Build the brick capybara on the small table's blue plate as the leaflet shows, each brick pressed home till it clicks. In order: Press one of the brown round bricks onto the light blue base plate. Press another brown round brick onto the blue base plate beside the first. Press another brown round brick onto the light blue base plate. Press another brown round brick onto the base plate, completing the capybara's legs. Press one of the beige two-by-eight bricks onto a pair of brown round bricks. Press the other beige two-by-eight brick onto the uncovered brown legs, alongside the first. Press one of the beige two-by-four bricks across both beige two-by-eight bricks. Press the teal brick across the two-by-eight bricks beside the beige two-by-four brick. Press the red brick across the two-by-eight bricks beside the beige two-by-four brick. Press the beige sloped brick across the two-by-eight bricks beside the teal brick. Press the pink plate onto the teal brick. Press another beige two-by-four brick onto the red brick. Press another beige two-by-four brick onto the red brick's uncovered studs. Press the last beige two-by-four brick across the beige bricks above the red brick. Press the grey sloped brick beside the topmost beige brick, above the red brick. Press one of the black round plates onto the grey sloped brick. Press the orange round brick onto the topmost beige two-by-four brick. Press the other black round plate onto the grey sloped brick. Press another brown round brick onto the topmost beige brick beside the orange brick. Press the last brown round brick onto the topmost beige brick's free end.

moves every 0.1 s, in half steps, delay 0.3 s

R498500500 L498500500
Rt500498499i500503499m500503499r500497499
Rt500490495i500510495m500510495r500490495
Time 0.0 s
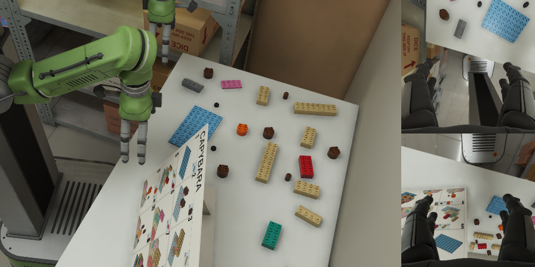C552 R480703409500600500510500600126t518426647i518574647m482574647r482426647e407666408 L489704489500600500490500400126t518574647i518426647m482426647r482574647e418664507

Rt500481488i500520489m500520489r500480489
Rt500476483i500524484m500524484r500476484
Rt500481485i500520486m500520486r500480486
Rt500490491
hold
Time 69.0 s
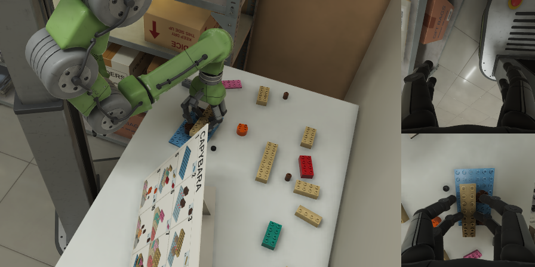C552 R519738449494599489412500548043t518471647i518530647m482518644r482483644e461683410 L425833526490599511517513402126t518574647i518426647m482426647r482574647e431694519

hold
hold
hold
R502500500
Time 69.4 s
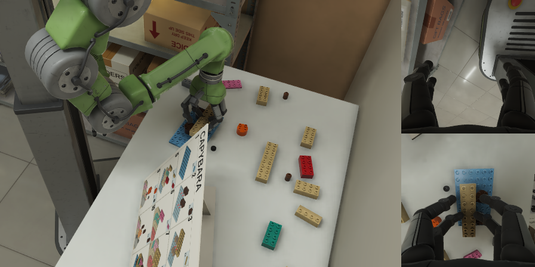C552 R519738449494599488412500548043t518471647i518530647m482518644r482483644e462682410 L425833525490599511517513402126t518574647i518426647m482426647r482574647e432694518

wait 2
R502500500
R502498500502500498500
R502500500
R500502498
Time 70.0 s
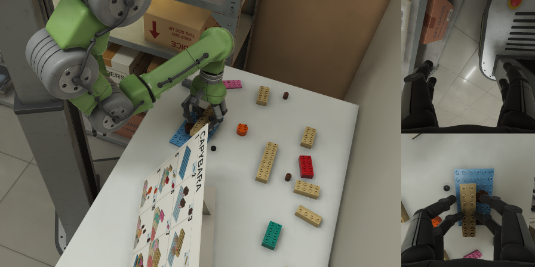C552 R520738449494599488412500548043t518471647i518530647m482518644r482483644e462682410 L425832525490599511517513402126t518574647i518426647m482426647r482574647e432694519

R500506498
R498510500
R498512498
R496518496
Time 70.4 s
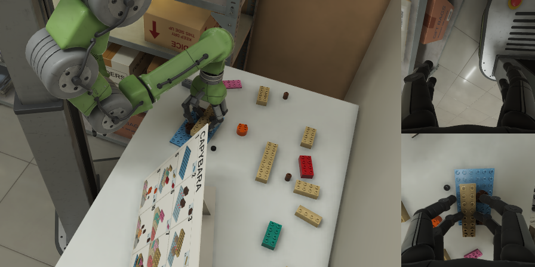C552 R520738449494599489412500548043t518471647i518530647m482518644r482483644e462683410 L425832525490599511517513402126t518574647i518426647m482426647r482574647e432694518

R495524493
R495528491
R495526491
hold
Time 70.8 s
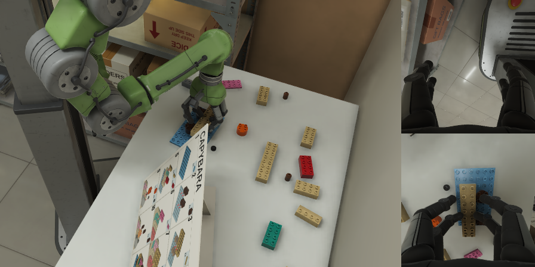C552 R520739449495599490412501548043t518471647i518530647m482518644r482482644e461683410 L425832525490599511517513402126t518574647i518426647m482426647r482574647e432694518

hold
R498510496m500492498r500508498
R500500500m500499500r500501500
R500496500t500499500i500501500m500501500r500499500
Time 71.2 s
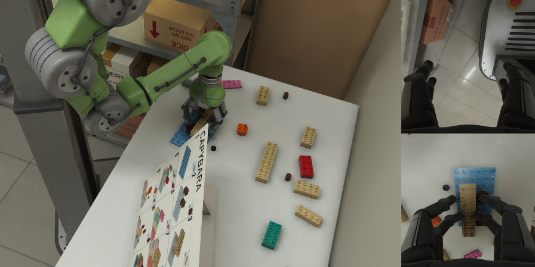C552 R520740449496600491412501548043t518471647i518530647m482518643r482482643e461684410 L425833525490599511517512402126t518574647i518426647m482426647r482574647e432694518

R500496500t500498500i500502500m500502500r500498500
R500496500t500497500i500503500m500503500r500497500
R500492500t500492500i500508500m500514502r500486502
R500478500t500488500i500513500m500520503r500480503
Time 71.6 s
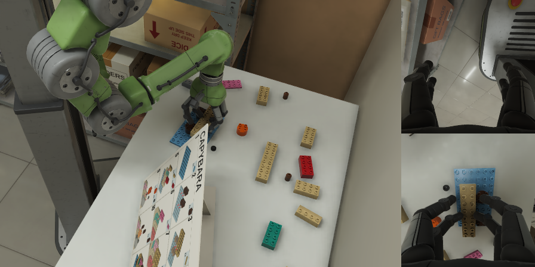C552 R520739449494599489412500548043t518470647i518530647m482518643r482482644e461683410 L425833525490599511517513402126t518574647i518426647m482426647r482574647e432694519

R502464498500504500500t500484500i500516500m500524503r500476503
R519454490500520498500t500483500i500518500m500523501r500477501
R537456478502538498500t500482500i500519500m500521500r500478500
R552472469502550498500t500482500i500519500m500520500r500480500
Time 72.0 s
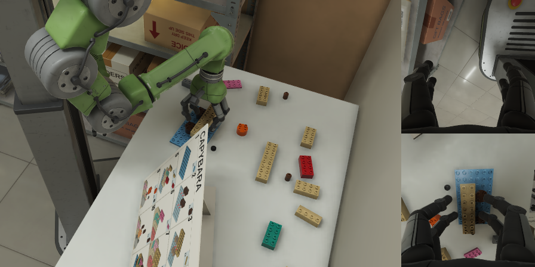C552 R520736449494599489412500548063t518460647i518539647m482533646r482467646e462682410 L425833525490599511517513402126t518574647i518426647m482426647r482574647e432694519

R560490464502556498500t500485500i500519500m500520500r500480500
R565500461502560496500t500483499i500518498m500519499r500481499
R565504461502560496500t500488498i500513497m500515498r500485498
R565506461500558496500t500492498i500506498r500492498
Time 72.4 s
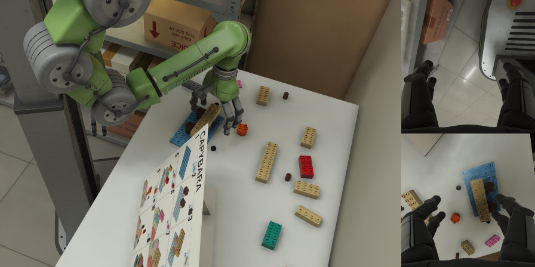C552 R528728444493600493431500572108t518438647i518562647m482559647r482441647e465680414 L425833525490599511517513402126t518574647i518426647m482426647r482574647e432694518

R563508461500558496500t500496499
R562510463501560494500t500498499r500499499
R562512463499560494500t500500499
R560516464499558494500t500501500
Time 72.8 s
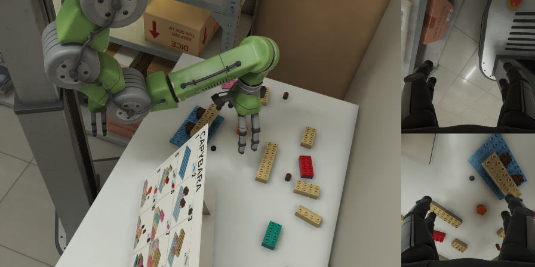C552 R543729435493600498470500595126t518423645i518577645m482577645r482424646e473683418 L425832525490599511517513402126t518574647i518426647m482426647r482574647e432694518

R554520468499554494500
R537524476498544496500
R520522486498530496500
R507512495500514496500
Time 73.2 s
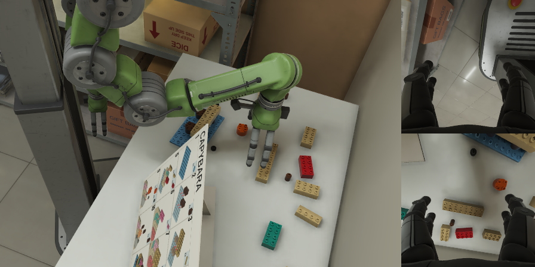C552 R556732427496600500514500599126t518423645i518577645m482577645r482423645e483686419 L425832525490599511517513402126t518574647i518426647m482426647r482574647e432694518

R500504500500504498500
hold
hold
hold
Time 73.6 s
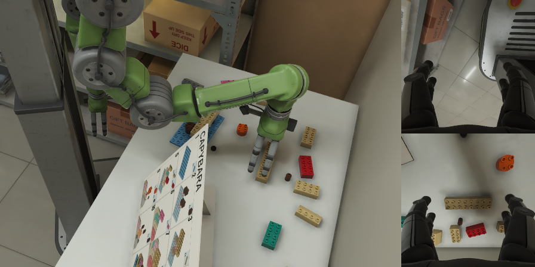C552 R561736425498600501533500594126t518423645i518577645m482577645r482423645e486688418 L425832525490599511517513402126t518574647i518426647m482426647r482574647e432694518

hold
R500512500
R498526500
R498536500
R500538500
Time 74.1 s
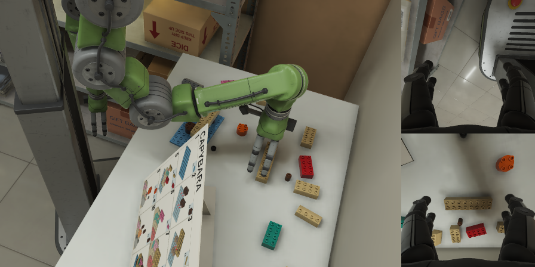C552 R561736425498600501533500594126t518423645i518577645m482577645r482423645e486688418 L425832525490599511517513402126t518574647i518426647m482426647r482574647e432694518

R500534500
R498528500
R498514500
hold
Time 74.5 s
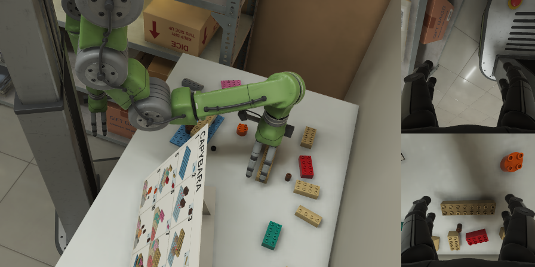C552 R561744425498600500533500594126t518423645i518577645m482577645r482423645e486690418 L425832525490599511517513402126t518574647i518426647m482426647r482574647e432694518

hold
hold
R500500500
Rm500497500r500506501
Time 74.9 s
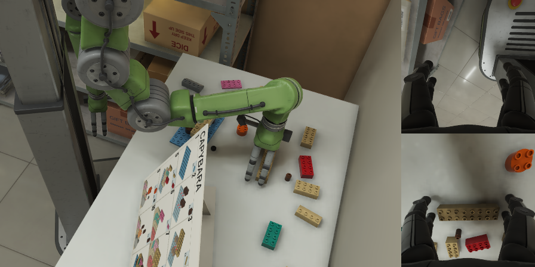C552 R560747425498600501533500594126t518423645i518577645m482577645r482423645e485691418 L425832525490599511517513402126t518574647i518426647m482426647r482574647e432694518

Rm500486505r500516505
Rm500483505r500517505
Rm500483505r500517504
Rm500483504r500517504
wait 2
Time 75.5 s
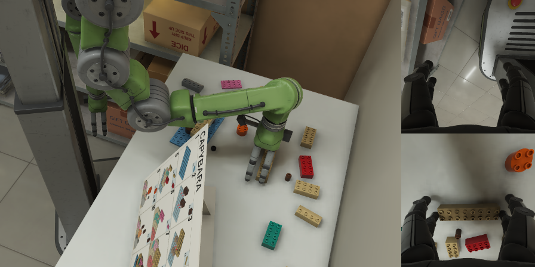C552 R561747425498600501533500594126t518423645i518577645m482571647r482431647e485691418 L425832525490599511517513402126t518574647i518426647m482426647r482574647e432694518

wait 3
R498484500
R496464502
R483448510500502500500
R463442524500504500500
R442452538500506500500
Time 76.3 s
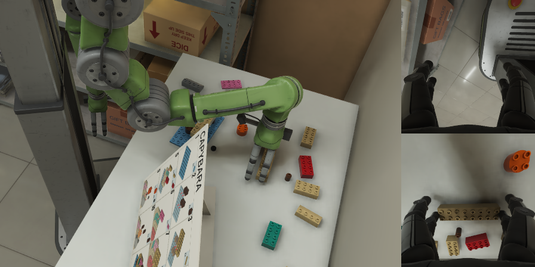C552 R560746425498600501533500594126t518423645i518577645m482570647r482432648e485691418 L425833525490599511517513402126t518574647i518426647m482426647r482574647e432694518

R426468550500506502500
R418478553500508502500
R416484555502508500500
R416488555502508502500
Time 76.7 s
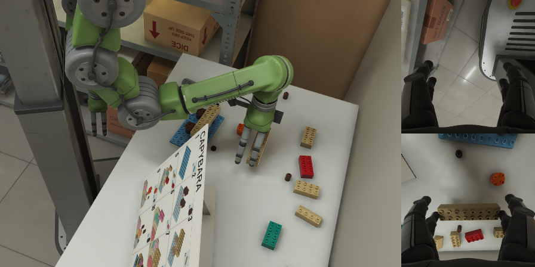C552 R551734431499600500536500593126t518423645i518577645m482570647r482432648e479689418 L425833525490599511517513402126t518574647i518426647m482426647r482574647e432694518

R418490555500506502500
R418492555500506502500e459492469
R416496555502508502500
R420502554502508502500
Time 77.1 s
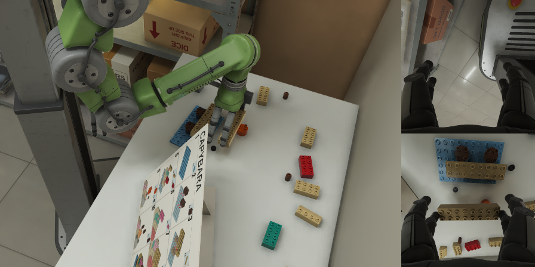C552 R533731443499600500542500591126t518423645i518577645m482570647r482432648e466689415 L425833525490599511517513402126t518574647i518426647m482426647r482574647e432694518

R431510547502506502500
R454520531502504502500
R476526516
R491518505502502502500
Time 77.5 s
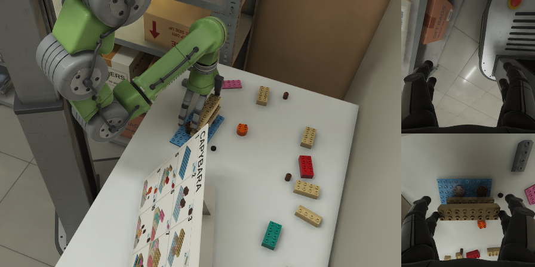C552 R515730455499600500546500589126t518423645i518577645m482570647r482432648e460688408 L425833525490599511517513402126t518574647i518426647m482426647r482574647e432694518

hold
R500500500
hold
hold
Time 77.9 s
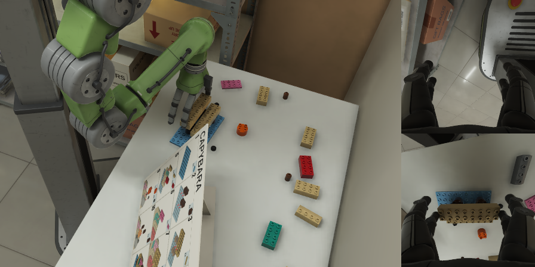C552 R511734458498600501548500588126t518423645i518577645m482570647r482432648e459690405 L425833525490599511517513402126t518574647i518426647m482426647r482574647e432694518

R500506502
R502514502500498500500
R502518500
R500518500
R502514498
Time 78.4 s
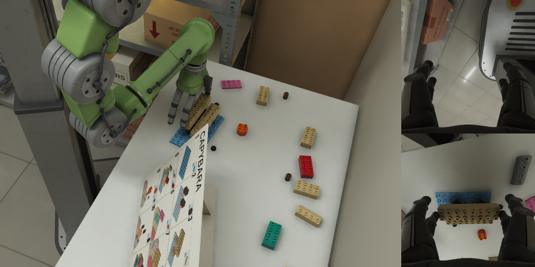C552 R510735459498600501548500588126t518423645i518577645m482570647r482432648e459690405 L425833525490599511517513402126t518574647i518426647m482426647r482574647e432694518

R502512498
R502510498
R502508498
R500508500
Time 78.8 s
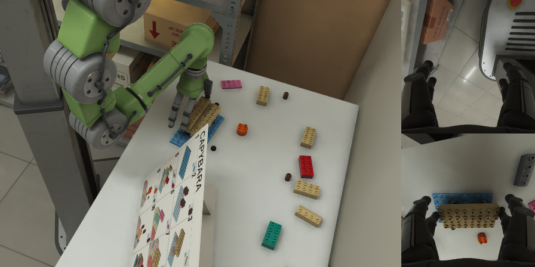C552 R511739459498600501547500588126t518423645i518577645m482570647r482432648e459690405 L425833525490599511517513402126t518574647i518426647m482426647r482574647e432694518

R498508500
R498508498
R498510498
hold
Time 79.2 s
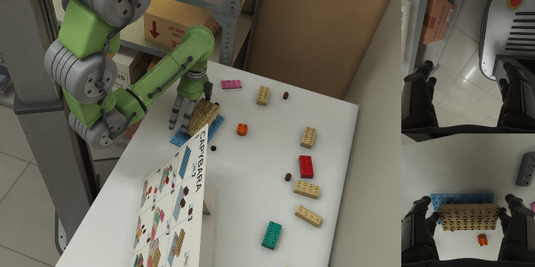C552 R511740459498600501547500588126t518423645i518577645m482570647r482431647e459691405 L425832525490599511517513402126t518574647i518426647m482426647r482574647e432694518

R498508498500500502500
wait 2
R500502498m500492502r500508502
R500498498m500500501r500501500
R500498500t500499499i500501499m500501500r500499500
